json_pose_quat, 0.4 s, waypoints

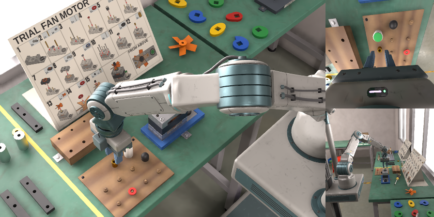R 409 424 59, 0 0 -100, -100 1 0, 29. Base. Camera -168 802 1117, 45 -43 -78, -69 -72 0
{"arm": {"position": [0.409, 0.424, 0.059], "rotation": [0.001, 0.702, -0.712, -0.002], "gripper": 0.029}, "base": [0.000, 0.000, 0.000]}

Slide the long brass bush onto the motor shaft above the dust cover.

{"arm": {"position": [0.409, 0.426, 0.026], "rotation": [-0.001, 0.702, -0.712, -0.003]}}
